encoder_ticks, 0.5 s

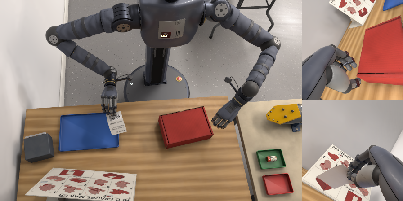R joints -5 78 -51 133 108 72 -59, 435 -315 178, 88 -6 -48, 48 -1 88, 0, tips 16 43 123, 21 55 125, 4 54 125, -12 51 121, -28 52 109. L joints 47 58 -51 109 82 -52 -16, 524 185 161, 10 -15 -98, -57 80 -18, 25, tips 15 -27 125, 21 -67 126, 4 -67 126, -12 -68 122, -27 -70 109. Torso joints 700. Base. Camera 924 -246 1383, -40 9 -91, 14 99 4
1992,2941,1464,3558,3277,2870,1381,0,16,43,123,21,55,125,4,54,125,-12,51,121,-28,52,109,2582,2711,1470,3288,2984,1462,1864,25,15,-27,125,21,-67,126,4,-67,126,-12,-68,122,-27,-70,109,700,0,0,2048

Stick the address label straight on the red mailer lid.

2063,2644,1422,3552,3240,2843,1116,0,16,49,121,21,50,123,4,53,124,-12,51,121,-27,53,109,2582,2711,1470,3288,2984,1462,1864,25,15,-26,125,21,-67,126,4,-68,125,-12,-68,122,-27,-70,109,700,0,0,2048
